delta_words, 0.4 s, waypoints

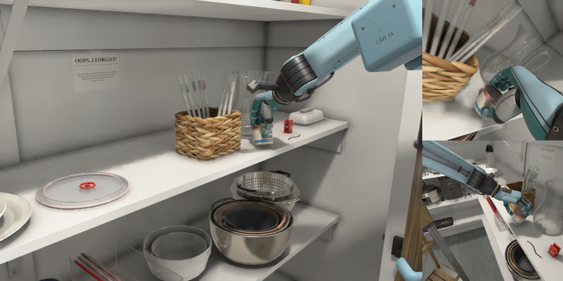R 140 241 1037, -9 95 29, -28 -31 91, 53, tips 16 16 124, 21 83 125, 4 86 125, -13 85 121, -27 83 109. Camera 1614, 0 26 97, 100 0 0

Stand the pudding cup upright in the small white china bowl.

R right 1 up 4 tipaway 0 close 17t500511499i500492500m500493500r500499500l499494500
